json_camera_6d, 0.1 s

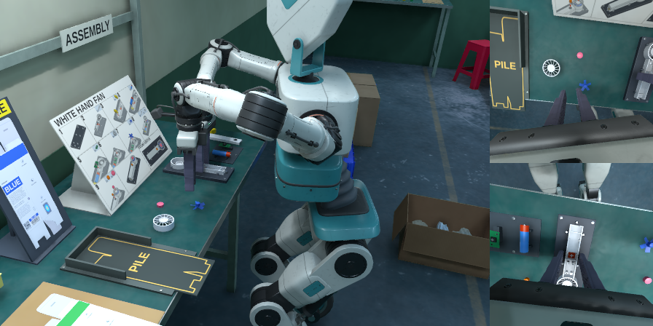R -138 6 1527, -4 88 47, -27 44 -86, 40. L -147 55 1269, -4 88 47, 2 -47 88, 26. Base. Camera 755, 4 -88 -47
{"right": {"position": [-0.138, 0.006, 1.527], "rotation": [0.963, 0.159, -0.218, -0.267, 0.441, -0.857], "gripper": 0.040}, "left": {"position": [-0.147, 0.055, 1.269], "rotation": [-0.999, -0.041, -0.003, 0.017, -0.468, 0.884], "gripper": 0.026}, "base": [0.000, 0.000, 0.000]}

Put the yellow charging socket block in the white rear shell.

{"right": {"position": [-0.137, -0.014, 1.525], "rotation": [0.960, 0.163, -0.226, -0.276, 0.440, -0.855], "gripper": 0.040}, "left": {"position": [-0.148, 0.055, 1.268], "rotation": [-0.999, -0.042, -0.003, 0.017, -0.468, 0.884], "gripper": 0.026}, "base": [0.000, 0.000, 0.000]}
